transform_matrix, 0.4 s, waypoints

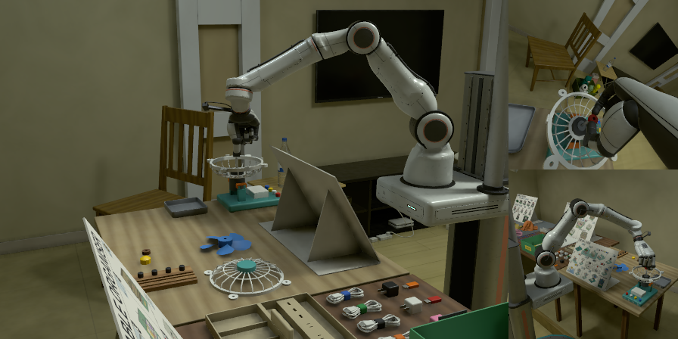R 587 -385 187, -2 -5 -100, -34 -94 5, 8, tips 24 45 154, 25 84 156, 9 63 92, -14 60 82, -31 58 74. Base. Camera 1097 1403 631, -29 -92 -26, -95 31 -1
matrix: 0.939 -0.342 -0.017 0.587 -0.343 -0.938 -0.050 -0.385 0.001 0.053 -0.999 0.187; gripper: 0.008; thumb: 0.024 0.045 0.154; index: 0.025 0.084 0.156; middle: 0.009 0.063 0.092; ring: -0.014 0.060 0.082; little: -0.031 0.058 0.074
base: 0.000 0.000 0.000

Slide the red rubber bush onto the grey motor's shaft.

matrix: 0.939 -0.344 -0.017 0.588 -0.345 -0.937 -0.052 -0.385 0.002 0.054 -0.999 0.185; gripper: 0.000; thumb: 0.024 0.047 0.154; index: 0.026 0.081 0.155; middle: 0.009 0.062 0.091; ring: -0.014 0.060 0.081; little: -0.030 0.058 0.075
